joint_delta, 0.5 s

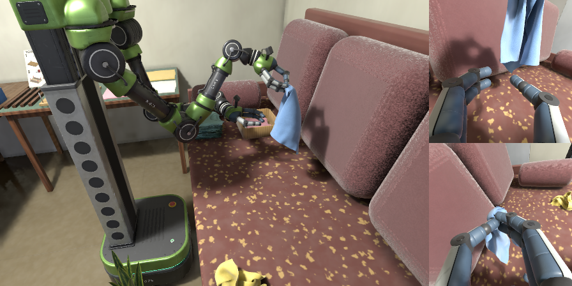R joints -20 31 113 -39 -79 140, 668 -210 1111, 41 -76 -50, -91 -39 -15, 0, tips 0 -10 143, 12 -1 145, -12 2 146. L joints -22 6 101 72 -56 28, 614 -115 931, 82 -56 -11, -56 -83 0, 32, tips 0 25 145, 12 -24 147, -12 -24 147. Torso joints 519. Base. Camera 322 -1043 1454, 9 83 -55, 99 -14 -5

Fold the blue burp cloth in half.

R478547409367467596500t500523487i500485492m500480489 L458490516447576544499t500500500i500500500m500500500 B500500500
